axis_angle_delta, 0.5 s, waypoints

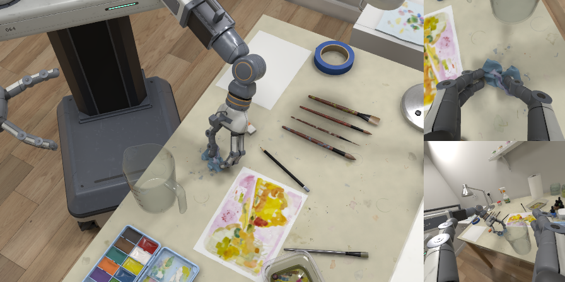R 529 -64 333, 21 97 -9, 90 -23 -37, 126, tips 0 -75 146, 12 74 147, -12 74 147. L 538 272 21, 37 -42 -83, -87 -46 -15, 33, tips 0 25 146, 12 -25 147, -12 -25 147. Camera 1234 122 1147, -55 11 -83, 25 97 -4

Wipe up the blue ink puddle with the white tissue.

right position: 0.0 0.0 0.0
left position: -0.9 -1.5 0.0; rotation: 0.67 0.31 -0.68 0.1; gripper: 3.5; thumb: 0.0 0.2 0.0; index: 0.0 0.0 0.0; middle: 0.0 -0.1 0.0
